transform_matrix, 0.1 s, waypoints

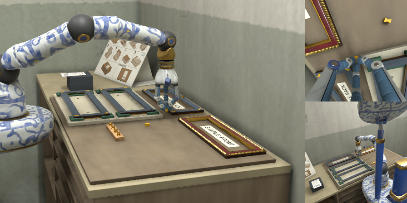R 639 -108 60, 1 0 -100, -69 72 0, 2, tips 0 -10 147, 8 5 147, -7 4 146. Base. Camera 26 -1866 554, 29 92 -25, 95 -30 0
matrix: -0.719 -0.695 0.006 0.639 -0.695 0.719 -0.001 -0.108 -0.004 -0.004 -1.000 0.060; gripper: 0.002; thumb: 0.000 -0.010 0.147; index: 0.008 0.005 0.147; middle: -0.007 0.004 0.146
base: 0.000 0.000 0.000

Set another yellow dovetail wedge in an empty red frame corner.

matrix: -0.899 -0.438 0.001 0.612 -0.438 0.899 0.000 -0.079 -0.001 -0.001 -1.000 0.069; gripper: 0.000; thumb: 0.000 -0.002 0.143; index: -0.002 -0.001 0.142; middle: 0.000 0.000 0.142
